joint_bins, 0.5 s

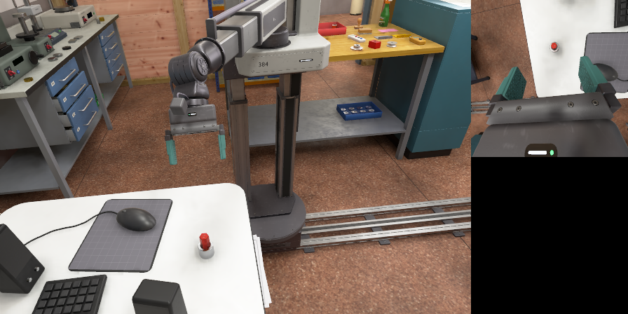R joints 27 120 99 17 -60 -32, 704 -281 231, 56 0 -83, 1 -100 0, 94. Torso joints 807. Camera 1251 -235 602, -82 5 -57, 10 99 -6

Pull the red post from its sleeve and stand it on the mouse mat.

128 128 128 128 128 128 255 88
